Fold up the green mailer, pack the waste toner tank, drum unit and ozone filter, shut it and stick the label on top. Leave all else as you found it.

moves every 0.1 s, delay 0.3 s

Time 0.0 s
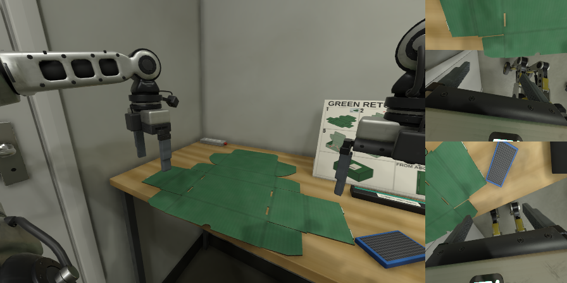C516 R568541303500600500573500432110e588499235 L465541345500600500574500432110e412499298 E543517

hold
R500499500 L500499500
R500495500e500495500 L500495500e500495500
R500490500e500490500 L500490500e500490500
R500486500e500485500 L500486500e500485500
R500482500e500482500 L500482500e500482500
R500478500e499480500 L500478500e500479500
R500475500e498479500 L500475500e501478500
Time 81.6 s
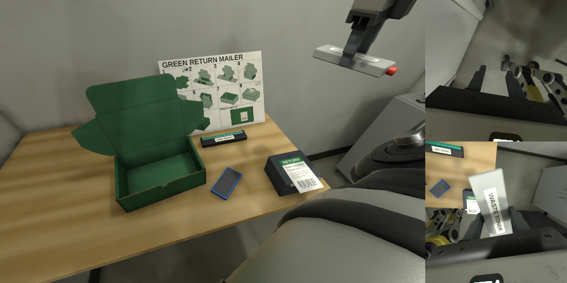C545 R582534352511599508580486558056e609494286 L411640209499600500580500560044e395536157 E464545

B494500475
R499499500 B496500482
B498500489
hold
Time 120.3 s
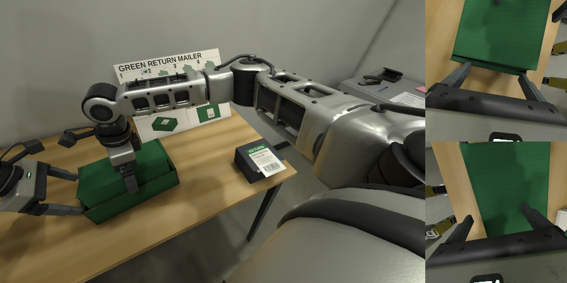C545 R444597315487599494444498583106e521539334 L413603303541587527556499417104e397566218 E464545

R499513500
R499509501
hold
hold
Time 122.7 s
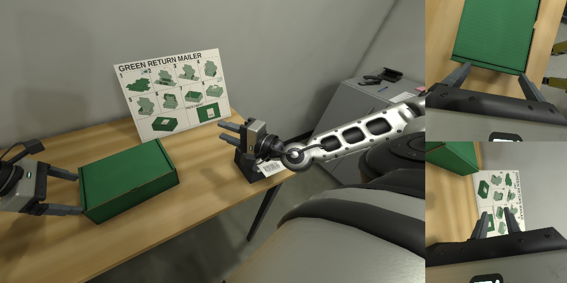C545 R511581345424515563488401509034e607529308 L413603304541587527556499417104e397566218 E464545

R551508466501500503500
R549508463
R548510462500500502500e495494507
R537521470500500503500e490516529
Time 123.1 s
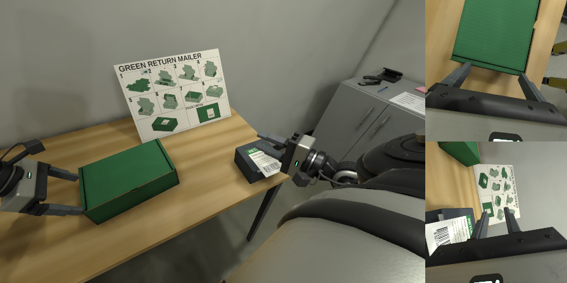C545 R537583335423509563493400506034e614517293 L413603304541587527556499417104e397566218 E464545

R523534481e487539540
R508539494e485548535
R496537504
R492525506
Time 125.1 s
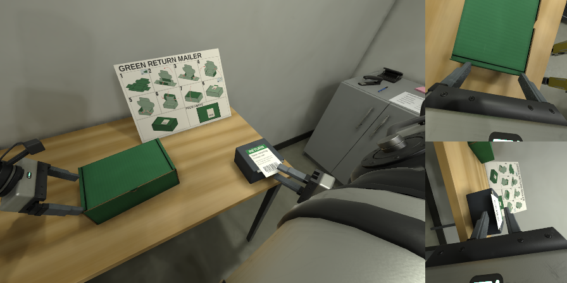C545 R549604325423506564497400506034e606532308 L413603303541587527556499417104e397566218 E464545

hold
R499500501500500500466
hold
hold
hold
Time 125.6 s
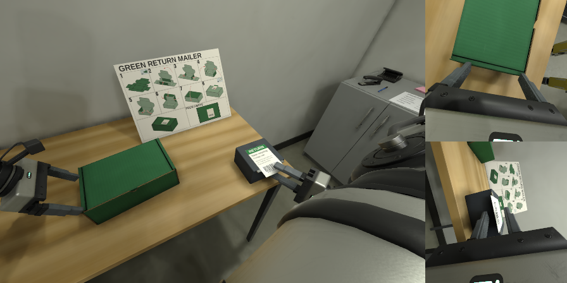C545 R548604326423506564497400506034e606532308 L413603303541587527556499417104e397566218 E464545

hold
hold
R500498500
R500492500
R502479498
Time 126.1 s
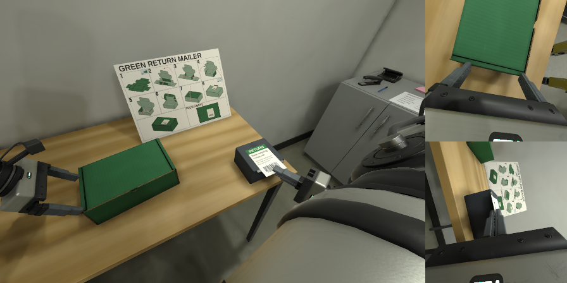C545 R548604326423506564497400506000e606533308 L413603304541587527556499417104e397566218 E464545

R504466497
R499458501
R489457508500499499500
R472471520500497498500
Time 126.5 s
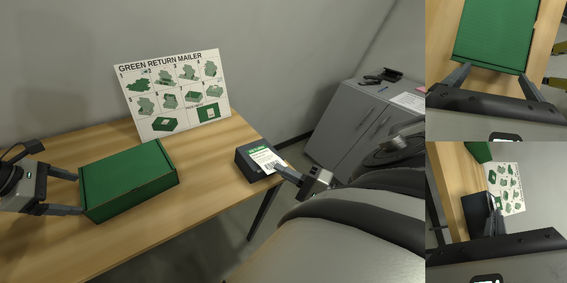C545 R549599326423506564497400506000e608527306 L413603303541587527556499417104e397566218 E464545

R457486531500497497500
R449496532500497497500
R445502527499497497500
R442505518498497497500
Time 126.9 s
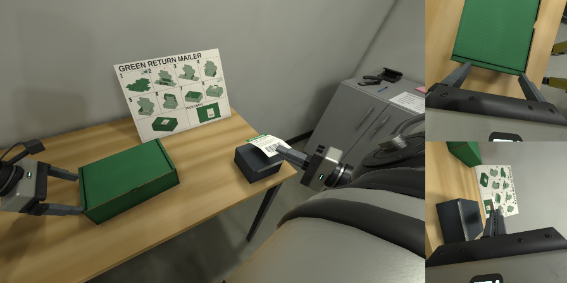C545 R543583330422508563495400506000e610511299 L413603304541587527556499417104e397566218 E464545

R439507508498497498500
R438507500499497498500
R438507494499497498500
R438506489498498498500
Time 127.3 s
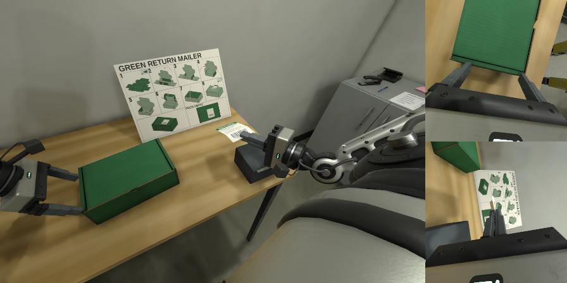C545 R519582340420512559490401507000e609520304 L413603303541587527556499417104e397566218 E464545

R439505486498498498500
R440503483498498499500e456542526
R441501481498498500500e450538524
R443498478497499500500e446535519
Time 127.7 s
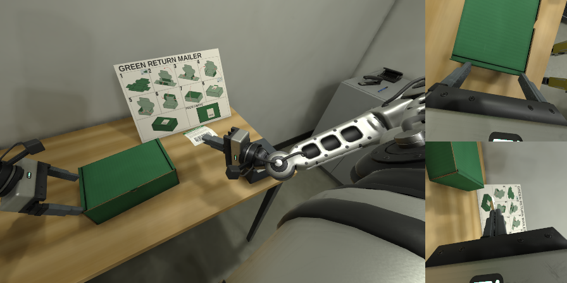C545 R492584338418514555488401508000e599540316 L413603303541587527556499417104e397566218 E464545

R444495475496500501500e442532514
R446493473496500501500e439529509
R451492473496499502500e443523503
R470495483
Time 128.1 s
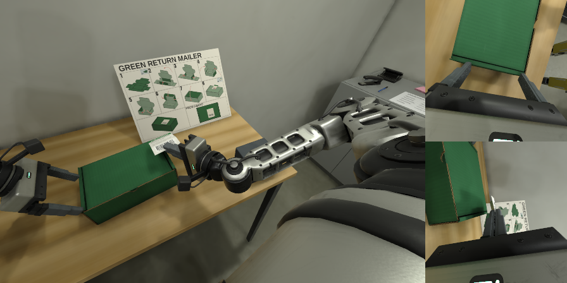C545 R466584329416516552488401511000e578558325 L413603303541587527556499417104e397566218 E464545

R490499495499500500500
hold
hold
hold
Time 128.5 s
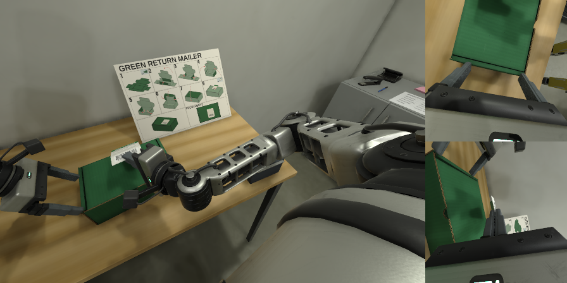C545 R447581318416517551490402516000e555567327 L413603304541587527556499417104e397566218 E464545

hold
hold
R500502501
hold
hold
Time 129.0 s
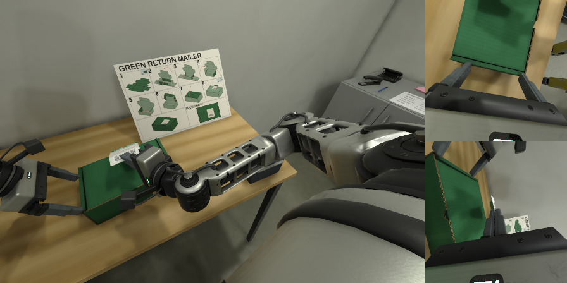C545 R447581318416517551490402516000e555567327 L413603303541587527556499417104e397566218 E464545

hold
R498515503
R496529505500501500500
R497531503
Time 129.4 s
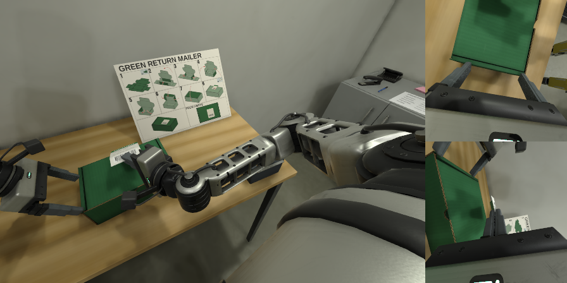C545 R447581318416517551490402516000e555568327 L413603303541587527556499417104e397566218 E464545

R500526500
R501521498
R501517498
R501513498
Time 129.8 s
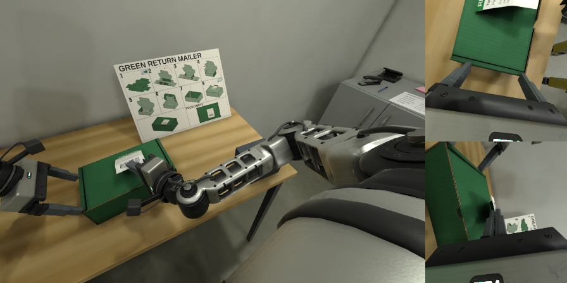C545 R446592319416517552490402516000e555571324 L413603303541587527556499417104e397566218 E464545

R501509499
R500505500
hold
hold
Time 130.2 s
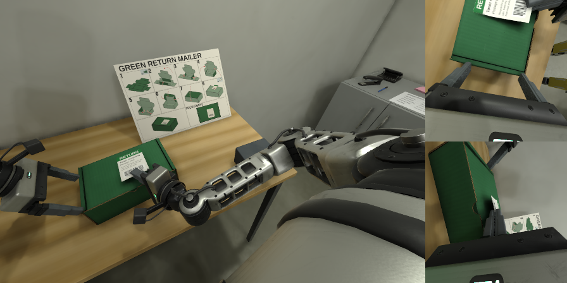C545 R447599318416517552490402516000e556575322 L413603303541587527556499417104e397566218 E464545

R499498501500500500513e498496503
R500496500
R503497495
R508500487
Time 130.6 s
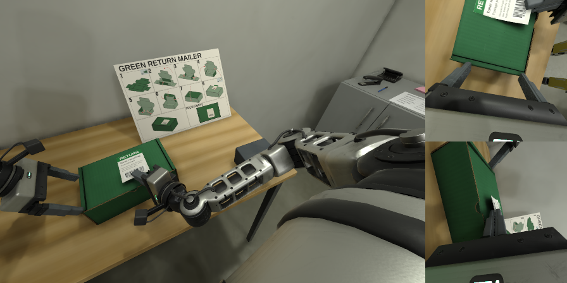C545 R447599317416517552490402516000e556575321 L413603303541587527556499417104e397566218 E464545

R511499482
R509497485500499498500
R500492498498494490500
R490487511496487482500
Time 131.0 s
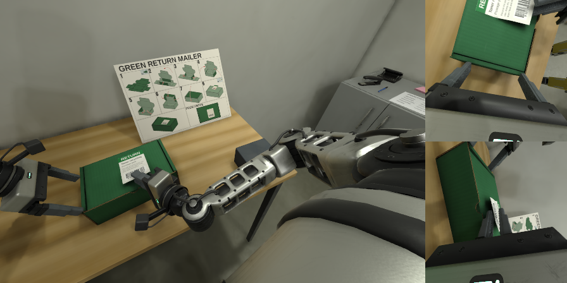C545 R450598314416517552490402516013e556575321 L413603303541587526556498417104e397566218 E464545

R483487521495486478500
R477493531493491478500e479450529
R472498540491495478500
R470503546490498478500
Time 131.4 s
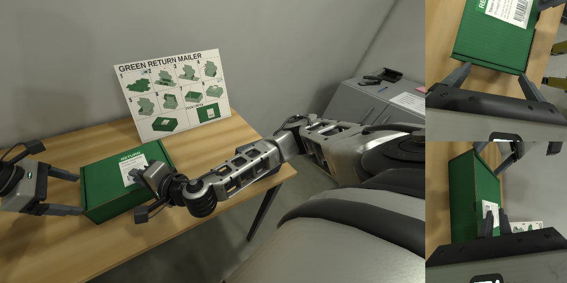C545 R448594314415535540470406516013e558568326 L413603303541587526556498417104e397566218 E464545

R470505546490500480500
R479512531494500487500
R490519515
R498519505
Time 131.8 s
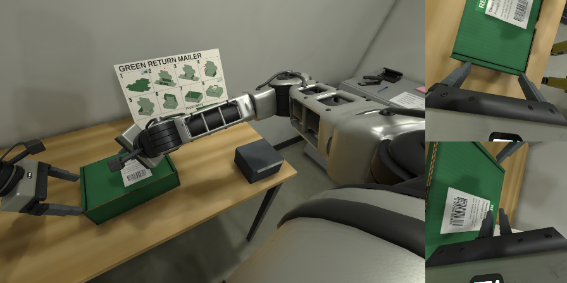C545 R436593333429565529440424524013e545547336 L413603303541587526556498417104e397566218 E464545

R500512501
R501506498
R503505495
R508505486
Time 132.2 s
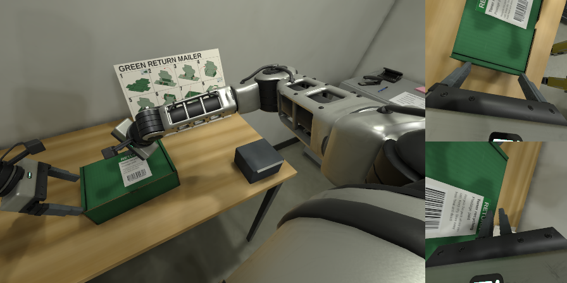C545 R431599339434571527434429526013e537544336 L413603303541588526556498417104e397566218 E464545

R514506476
R517506472498500499500
R517506472
R517506472
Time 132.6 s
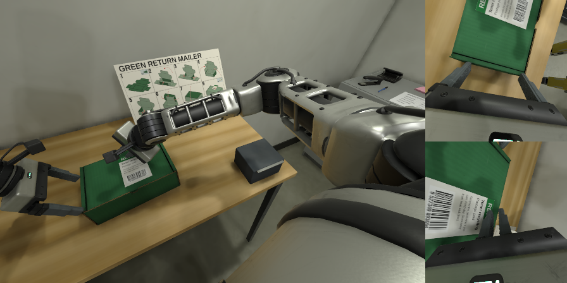C545 R434599336434570528435428525012e538545336 L413603303541587526556498417104e397566218 E464545

R517505472
R516505471e506505499
R515505473e504504499
R510502482
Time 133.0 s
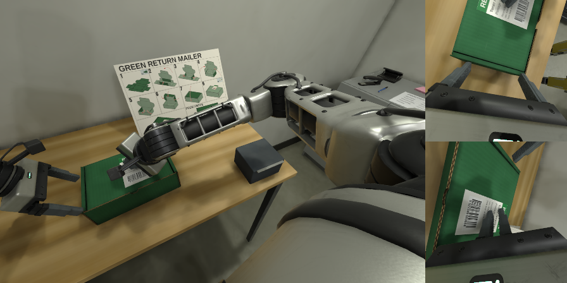C545 R441600325434570528435429526012e542548336 L413603303541588526556498417104e397566218 E464545

R505497491
R501488497
R499481501
R499487501
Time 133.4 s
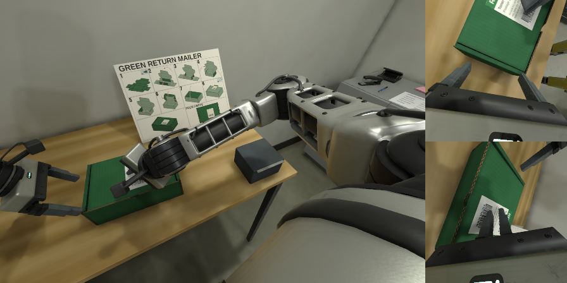C545 R446600316435571527434429526013e544549336 L413603303541588525556498417104e397566218 E464545

R499496501
hold
hold
R501502505500502500500 L500499500
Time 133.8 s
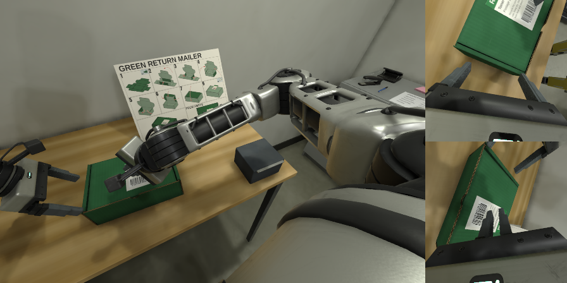C545 R446594316435571527434429527013e545546337 L413603303541588526556498417104e397566218 E464545

R502505509500504500500 L501489501501501503500
R501508507500503500500 L511488507502510502500
R501510503 L520494511501518501500
R501510501 L515503508500514501500
R500509500 L505508503
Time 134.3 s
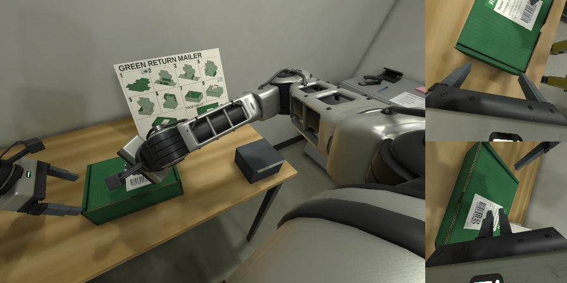C545 R447594318435571528435429529013e545546336 L414601303540588525556498417104e397565218 E464545

R500509498 L500510500
R500508499 L499513499
R500505499
R501504497 L499513499
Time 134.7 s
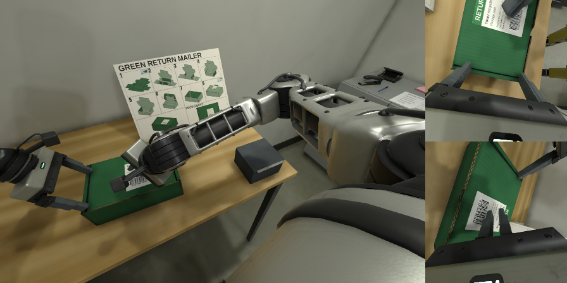C545 R447599319436571529435429529013e545548336 L419601306543588518539500408104e399564225 E464545

R503504491
R506504485
R507504482
R506504484
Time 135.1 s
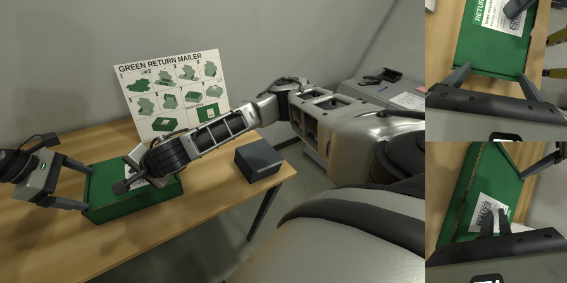C545 R447600318435570530436429529012e545550336 L419601307544588519539500408104e399565226 E464545

R503501489
R501497494
R499487499
R498480502
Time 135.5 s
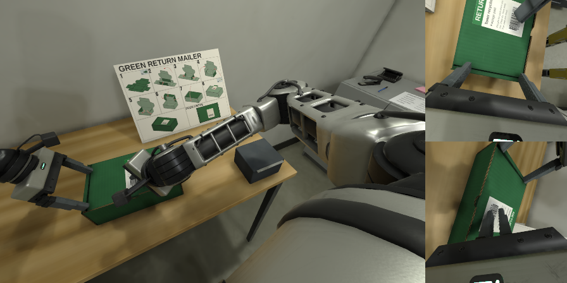C545 R449600313435570530436429528012e545552335 L419601307544588519539500408104e399565226 E464545

R499487502
hold
hold
R498500501
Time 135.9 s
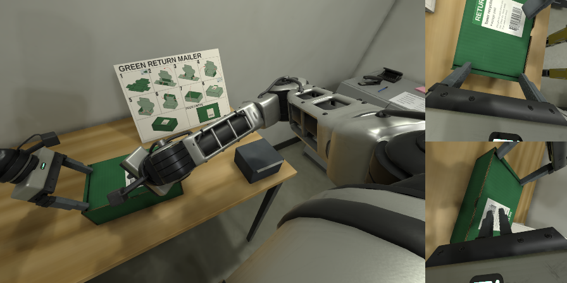C545 R450595311435571529436429529013e544549336 L419601307544588519539500408104e399565226 E464545

R500497502499501499540 L498510498
R509480505497504496540e502481505 L496492493498498503500e493493494
R521465507494506492536 L494473485497497506500
R538472509491508490500 L494467470497496507500
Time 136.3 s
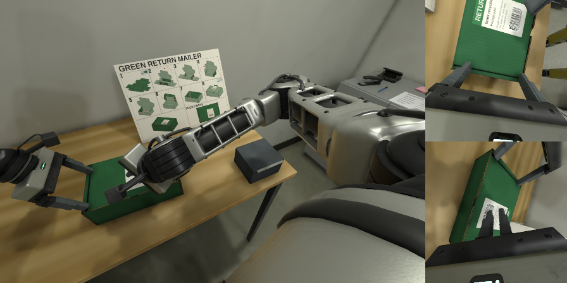C545 R450593311436571529435430529013e544549336 L419601307544588519539500408104e399565226 E464545

R553489512490509489500 L496478455496495508500
R559498515490509488500 L497486448495495508500
R560500516491509488500 L497488446495496508500
R560500515491509488500 L497489445495496508500
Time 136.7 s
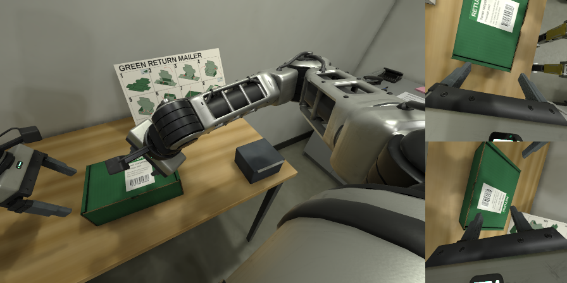C545 R463582315448581527431441543060e550539338 L417591296535592516544499410104e394560220 E464545

R560500515490509488500 L498488446495496508500
R560499516490509488500 L498488446494496508500
R556499514491508489500 L497489450494496507500
R535500508494505493500 L499493469496497504500
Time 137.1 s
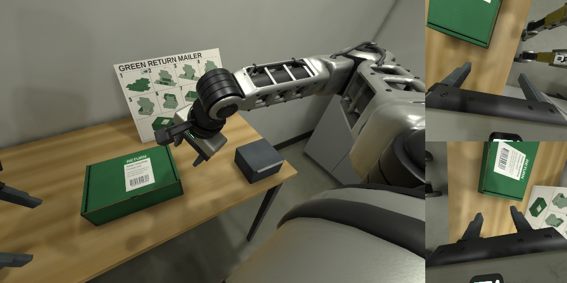C545 R489582322467592521430461559060e573533333 L416585273521597512550500414104e389557202 E464545

R512501503 L500498489
R502501501 L499501499
hold
hold
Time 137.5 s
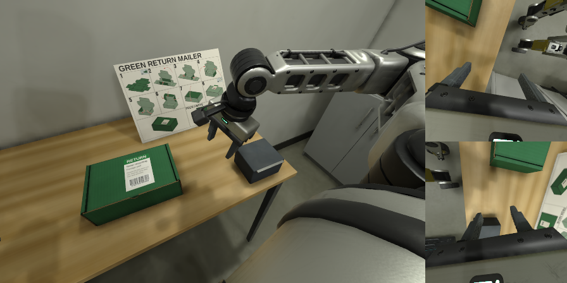C545 R507581327480597514432476569060e590530325 L416581256512599507555500416104e387551188 E464545

hold
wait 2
R500500499
hold
R500500500
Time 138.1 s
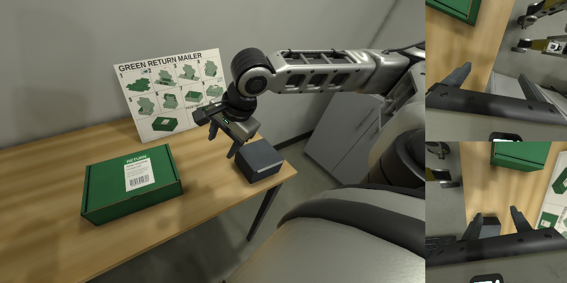C545 R508581327480597514432476569060e590530324 L416582256513599507554499416104e387551187 E464545

hold
hold
hold
hold
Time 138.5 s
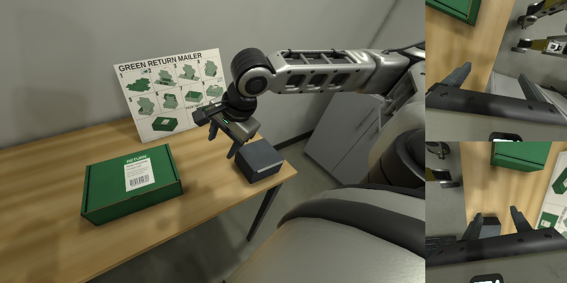C545 R508581327480597514432476569060e590530324 L416582256513599507554499416104e387551187 E464545

hold
hold
hold
hold
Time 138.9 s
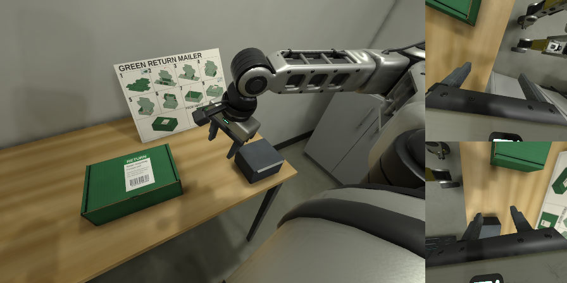C545 R508581327480597514432476569060e590530324 L416582256513599507554499416104e387551187 E464545

done
